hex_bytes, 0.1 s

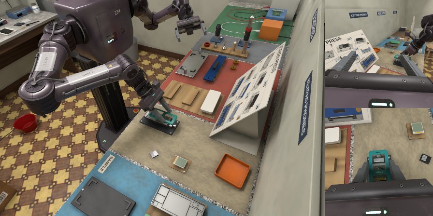R -27 639 561, 56 77 -31, -48 0 -88, 50. L 108 444 872, 6 7 -100, -98 18 -4, 110. Base. Camera 712, -5 73 68, 100 6 0

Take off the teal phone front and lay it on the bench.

8BB802893800800800A30800800800800800800000800800800
